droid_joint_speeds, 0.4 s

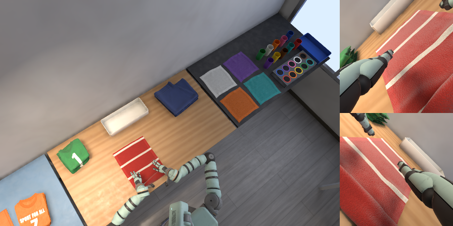R joints 88 61 -52 130 83 -106 114, 545 -94 839, 10 12 -99, 99 9 11, 25, tips 50 86 63, 22 119 83, 4 128 86. L joints 95 54 -57 116 91 -111 116, 575 78 833, -1 -6 -100, -100 0 1, 25, tips 46 -87 63, 23 -121 82, 3 -129 86. Torso joints 80. Base. Camera 318 119 2662, 28 -28 -92, -61 -79 5

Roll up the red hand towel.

[0.01, 0.02, 0.00, 0.05, 0.02, -0.03, 0.05, 0.69, -0.003, 0.003, -0.002, 0.000, 0.000, 0.000, 0.000, 0.000, 0.000, 0.02, 0.02, -0.01, 0.05, 0.02, -0.03, 0.05, 0.68, 0.000, 0.000, 0.000, 0.000, 0.000, 0.000, 0.000, 0.000, 0.000, 0.000, -0.097, -0.004, 0.004]
